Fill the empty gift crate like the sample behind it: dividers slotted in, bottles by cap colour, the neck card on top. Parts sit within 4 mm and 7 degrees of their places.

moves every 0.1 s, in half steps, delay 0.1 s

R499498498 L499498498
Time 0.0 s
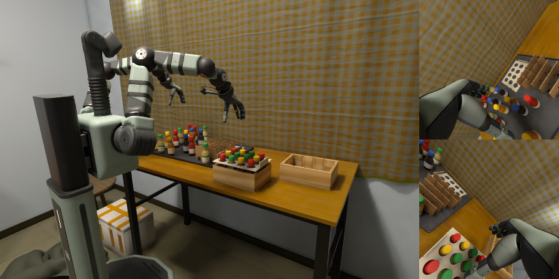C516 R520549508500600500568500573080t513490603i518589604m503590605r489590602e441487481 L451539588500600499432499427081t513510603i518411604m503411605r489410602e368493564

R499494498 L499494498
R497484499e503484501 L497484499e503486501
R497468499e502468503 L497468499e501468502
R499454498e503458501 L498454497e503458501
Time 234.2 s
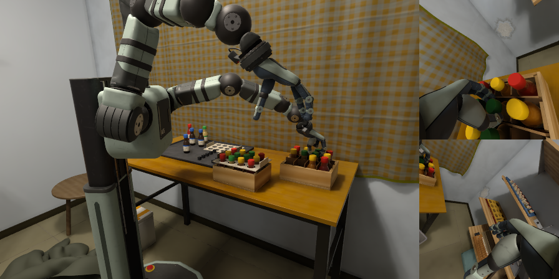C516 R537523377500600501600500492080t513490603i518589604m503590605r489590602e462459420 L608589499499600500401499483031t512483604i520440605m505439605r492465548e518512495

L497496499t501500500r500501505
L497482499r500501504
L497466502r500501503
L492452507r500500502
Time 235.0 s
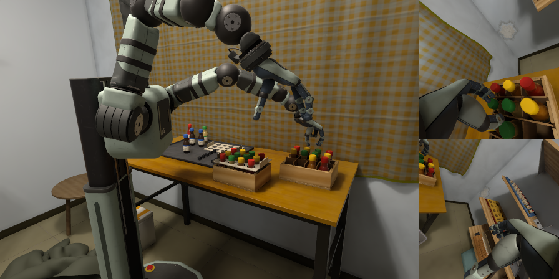C516 R537523377500600501600500492080t513490603i518589604m503590605r489590602e462459420 L603577505499600499402499479034t513484604i520438605m505437605r492466555e512498494

L429496580502480499500e478452510
L428500583503480501500e481454523
L429500580501480502500
L429500580500480500500
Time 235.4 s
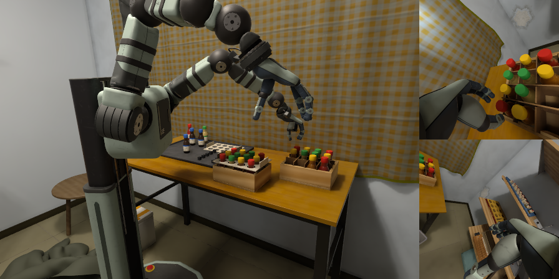C516 R537523377500600501600500492080t513490603i518589604m503590605r489590602e462459420 L588575523499600500407499463034t513484604i520438605m505437605r492466555e507487497

L429500580500480500500
L429500580501480502500
L430500582501480502500
L429500580500480500500
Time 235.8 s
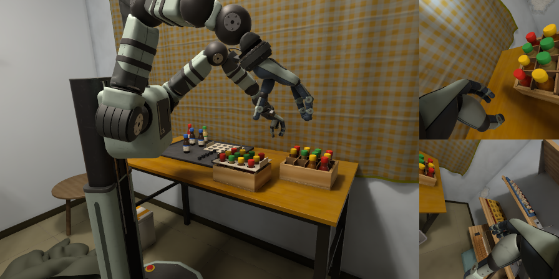C516 R537523377500600501600500492080t513490603i518589604m503590605r489590602e462459420 L573576541499600500414499449034t513484604i520438605m505437605r492466555e504481502

L429498580500480500500
L430498579500480500500
L430500579500478500500
L429500580501478502500
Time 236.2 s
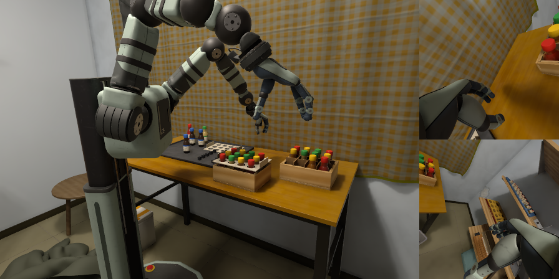C516 R537523377500600501600500492080t513490603i518589604m503590605r489590602e462459420 L557576559500600499423499436034t513484604i520438605m505437605r492466555e502477510

L430498579500480500500e495496540
L430498579500480500500
L430500579500480500500
L429500580500480500500
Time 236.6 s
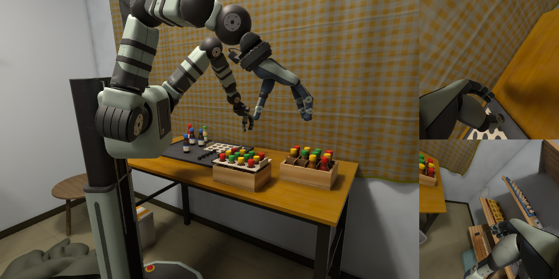C516 R537523377500600500600500492080t513490603i518589604m503590605r489590602e462459420 L544576575499600499432499426034t513484604i520438605m505437605r492466555e500476517

L429500580502480499500
L430498579503480501500
L429498578501480502500
L430500579500480500500
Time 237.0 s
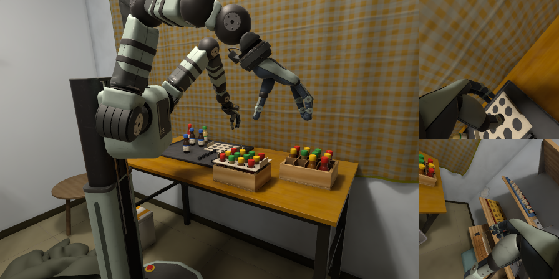C516 R537523378500600500600500492080t513490603i518589604m503590605r489590602e462459420 L526576595499600500446499416034t513484604i520438605m505437605r492466555e496475533

L430500579500480500500
L429500578500480500500e493516548
L430498579502478499500
L430498579502478499500
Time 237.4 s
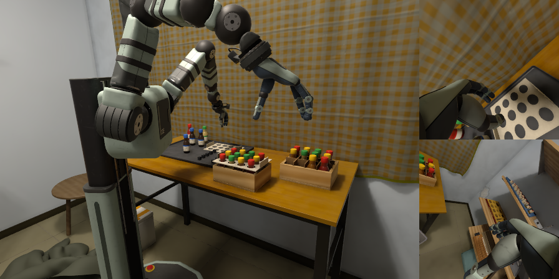C516 R537523378500600500600500492080t513490603i518589604m503590605r489590602e463459420 L511576613499600499460499408034t513484604i520438605m505437605r492466555e493478545

L429498578500480500500
L429498578500480500500
L429498578502480499500
L429500578502480499500
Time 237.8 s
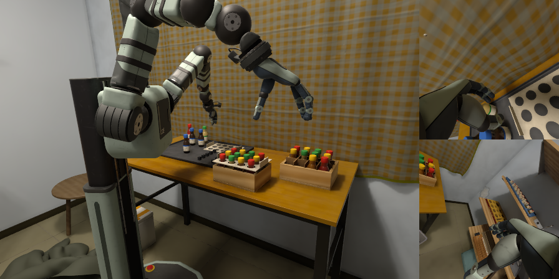C516 R537523378500600500600500492080t513490603i518589604m503590605r489590602e463459420 L495576631500600499475499403034t513484604i520438605m505437605r492466555e486482557

L430498579500480500500
L430498579500480500500
L429498578502478499500
L429498578502478499500
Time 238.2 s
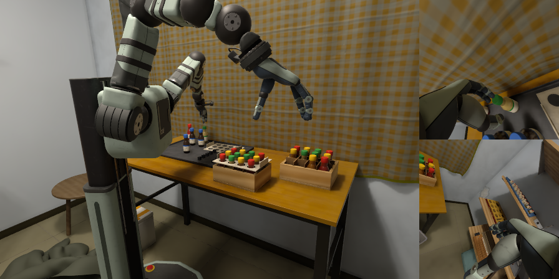C516 R537523378500600500600500492080t513490603i518589604m503590605r489590602e463459420 L480577649500600499491499400034t513484604i520438605m505437605r492466555e478488569

L429498578502480499500
L429500578502480499500
L429500578503480501500
L435504572503482501500e456568544
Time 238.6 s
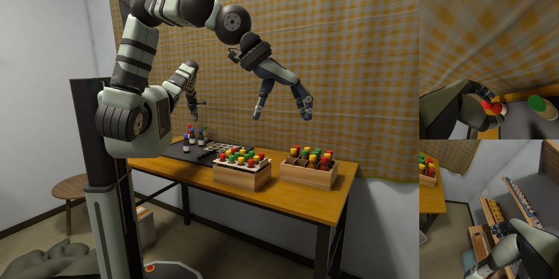C516 R537523378500600500600500492080t513490603i518589604m503590605r489590602e463459420 L465577667500600500507500400034t513484604i520438605m505437605r492466555e468499579

L445512561500484500500e456574537
L467522535500490500500e470558524
L488526511
R498500497 L498514501
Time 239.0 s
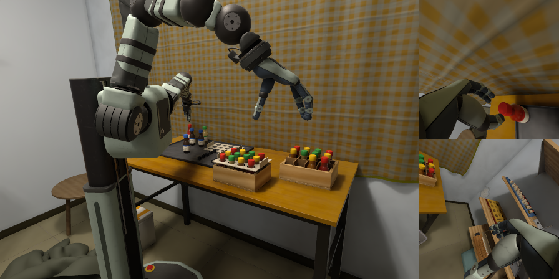C516 R537523378500600500600500492080t513490603i518589604m503590605r489590602e463459420 L455582678500600499516499401034t513484604i520438605m505437605r492466555e461511585

hold
L498498497502500499500
hold
hold
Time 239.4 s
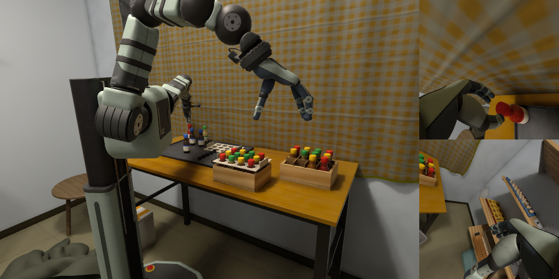C516 R537523378500600500600500492080t513490603i518589604m503590605r489590602e463459420 L455583678500600500516500401034t513484604i520438605m505437605r492466555e462511585

hold
hold
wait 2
L500498496
hold
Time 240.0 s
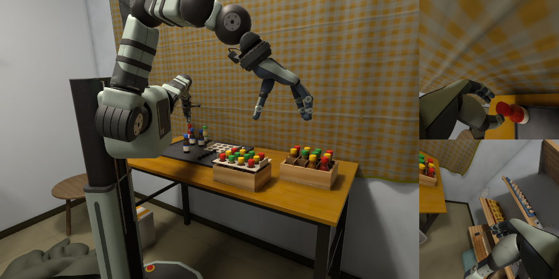C516 R537523378500600500600500492080t513490603i518589604m503590605r489590602e463459420 L455583678500600500516500401034t513484604i520438605m505437605r492466555e462511585

hold
hold
L498510497
L499520494
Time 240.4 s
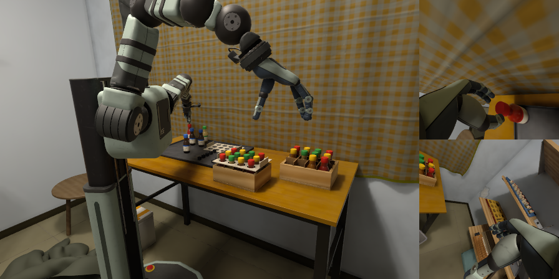C516 R537523378500600500600500492080t513490603i518589604m503590605r489590602e463459420 L456583677500600500516500401034t513484604i520438605m505437605r492466555e462511585

L497524495
L498520497
L499510498
Le491498501
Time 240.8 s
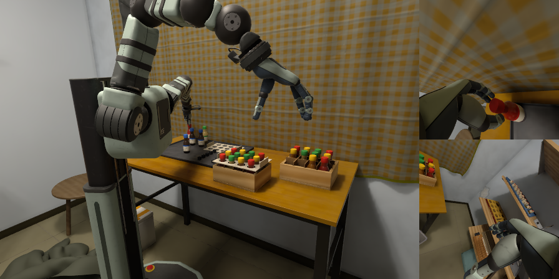C516 R537523378500600500600500492080t513490603i518589604m503590605r489590602e463459420 L456588677500600500516500401034t513484604i520438605m505437605r492466555e462513585

L499498498501500502500e486494504
Le485494502
L496500498t500498500i500503500m500503500
L496506498t500496500i500505500m500505500
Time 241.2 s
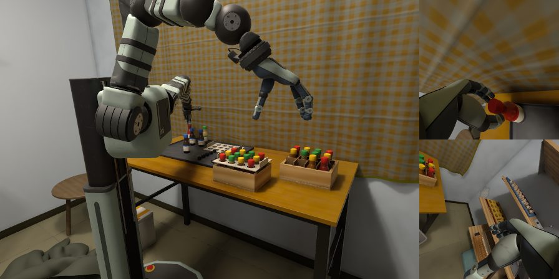C516 R537523378500600500600500492080t513490603i518589604m503590605r489590602e463459420 L456588677500600500516501401034t513484604i520438605m505437605r492466555e459512586

L498510497t500496500i500505500m500505500
L499506498t500496500i500505500m500505500
Lt500497500i500505500m500505500
Lt500497500i500501500m500505500
